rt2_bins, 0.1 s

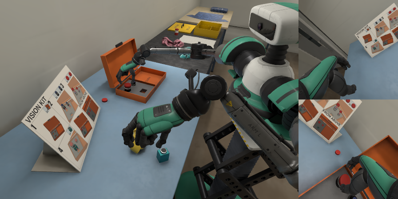R 583 -408 947, 0 0 -100, 100 4 0, 55, tips 15 12 125, 24 81 125, 6 82 125, -10 41 65, -22 39 58. L 500 298 1178, 14 0 -99, -99 0 -14, 56, tips 15 -11 124, 24 -82 125, 6 -83 125, -10 -40 66, -21 -39 60. Base. Camera 530 645 1555, -7 -82 -57, -100 5 6

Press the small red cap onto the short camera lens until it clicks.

0 135 143 129 128 128 122 109 128 128 128 128 128 128 128 128 128 128 128 128 128 128 128 128 128 128 128 128 128 106 128 128 128 128 128 128 128 128 128 128 128 128 128 128 128 128 128 128
